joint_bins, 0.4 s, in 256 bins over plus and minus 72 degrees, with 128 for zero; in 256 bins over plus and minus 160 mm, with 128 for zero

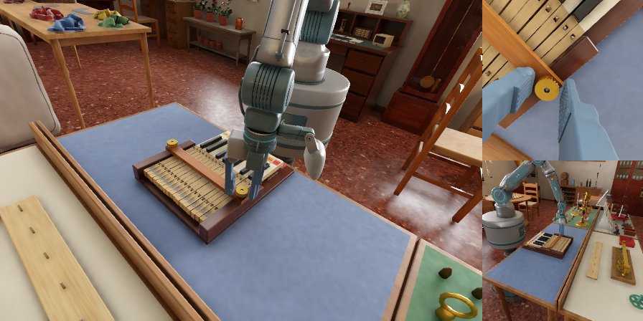R joints -2 43 114 0 22 -11, 526 17 800, 1 0 -100, -23 97 0, 36. Torso joints 183. Base. Camera 920 119 1196, -76 -25 -60, -39 92 10

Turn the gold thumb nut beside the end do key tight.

129 127 130 128 127 70 102 128 128 128 128
